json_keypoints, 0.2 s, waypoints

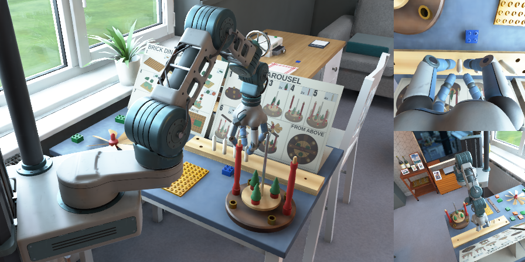R 586 173 82, 0 0 -100, 16 99 0, 31, tips 0 -25 157, 26 0 157, 0 25 158, -26 0 157. Base. Camera 13 -764 757, 33 80 -50, 92 -38 0
{"arm": {"points": [585.7, 172.9, 201.7, 581.6, 147.7, 81.6, 589.6, 198.4, 81.7], "thumb": [0.0, -24.9, 157.1], "index": [25.5, 0.0, 157.1], "middle": [0.0, 25.4, 157.6], "ring": [-25.6, 0.0, 157.2]}, "base": [0.0, 0.0, 0.000]}

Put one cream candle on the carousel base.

{"arm": {"points": [585.4, 172.7, 193.2, 582.3, 152.2, 73.2, 588.9, 194.0, 73.3], "thumb": [0.0, -21.0, 157.1], "index": [21.6, 0.0, 157.1], "middle": [0.0, 20.5, 157.6], "ring": [-21.7, 0.0, 157.2]}, "base": [0.2, 0.0, 0.000]}
